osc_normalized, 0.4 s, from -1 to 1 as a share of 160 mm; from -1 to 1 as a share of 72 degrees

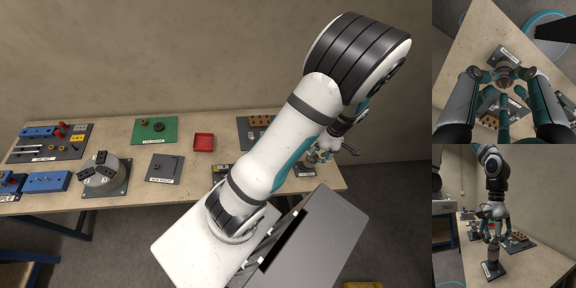R -1 -468 145, 0 0 -100, 83 56 0, 40, tips 0 -27 146, 26 -9 147, 17 23 147, -17 23 147, -26 -9 147. Camera -10 134 842, 40 -40 -82, -71 -71 0

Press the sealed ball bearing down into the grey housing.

[0.000, 0.000, 0.000, 0.000, 0.000, 0.000, 0.73, 0.000, 0.031, 0.002, -0.036, 0.012, -0.004, -0.023, -0.031, -0.004, 0.024, -0.032, -0.004, 0.034, 0.012, -0.003]
